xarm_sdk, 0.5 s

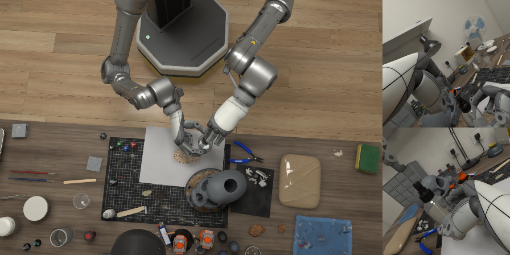R 630 -431 93, 84 43 -34, 46 -89 1, 41, tips 14 22 134, 25 79 135, 6 80 135, -11 47 60. L 633 -427 231, 10 -51 -86, -17 84 -52, 0, tips 23 -48 87, 19 -52 135, 6 -47 80, -11 -43 72. Camera 703 -558 1111, -14 12 -98, 66 75 0
right.set_servo_cartesian([629.7, -431.0, 93.2, 178.8, -70.2, 28.3])
right.set_gripper_position(337)
right.move_thumb(13.9, 22.0, 133.8)
right.move_index(25.2, 78.6, 135.2)
right.move_middle(6.2, 79.9, 135.2)
right.move_ring(-10.9, 46.9, 60.4)
left.set_servo_cartesian([632.9, -427.4, 230.5, -148.9, 0.0, -168.7])
left.set_gripper_position(0)
left.move_thumb(22.5, -47.9, 86.9)
left.move_index(18.9, -51.7, 134.5)
left.move_middle(6.2, -46.9, 80.4)
left.move_ring(-10.7, -43.2, 71.7)

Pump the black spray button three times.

right.set_servo_cartesian([629.6, -431.0, 93.5, 178.8, -70.2, 28.3])
right.set_gripper_position(215)
right.move_thumb(16.9, 63.0, 118.8)
right.move_index(23.0, 57.6, 129.3)
right.move_middle(5.8, 58.8, 128.0)
right.move_ring(-10.9, 47.0, 60.4)
left.set_servo_cartesian([630.4, -428.4, 196.3, -148.9, 0.0, -168.7])
left.move_thumb(22.8, -47.7, 86.8)
left.move_index(18.1, -51.3, 134.1)
left.move_middle(6.2, -46.9, 80.3)
left.move_ring(-10.9, -43.2, 71.3)
